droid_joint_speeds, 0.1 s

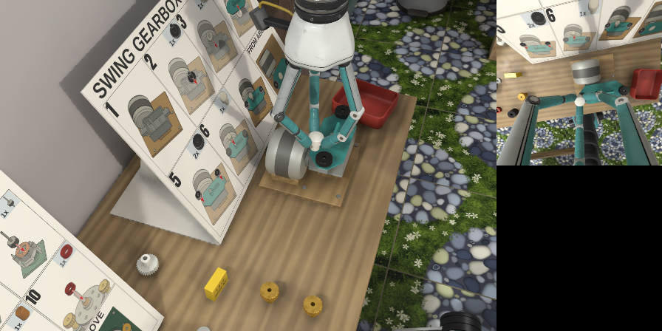R joints 124 39 -109 113 -71 82 27, 436 -83 129, 0 0 -100, -74 -68 0, 15, tips 0 -12 198, 12 7 199, -12 8 199. Torso joints 263. Camera 371 425 648, 21 -63 -75, -97 -24 -6

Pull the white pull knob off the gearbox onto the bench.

[-0.08, -0.41, -0.20, -0.24, -0.03, -0.28, 1.83, 0.77, 0.000, 0.000, 0.000, 0.000, 0.000, 0.000, 0.000, 0.000, 0.000, -0.002]
